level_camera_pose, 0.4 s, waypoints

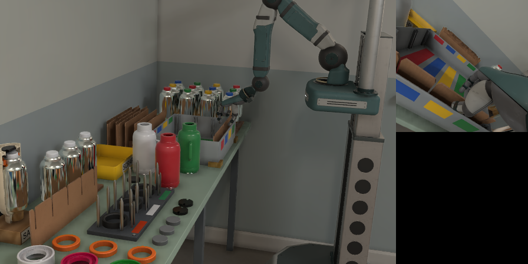R 142 582 2218, -15 99 3, -92 -15 35, 15, tips 15 27 124, 15 69 125, 7 43 69. Base. Camera 689, 1 27 96, 100 -4 0
R536645805485599503408485535015t500500500i500500500m500500500 B500500500

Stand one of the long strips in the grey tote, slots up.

R536644805485599503408485535015t500498500i500499500m500501504
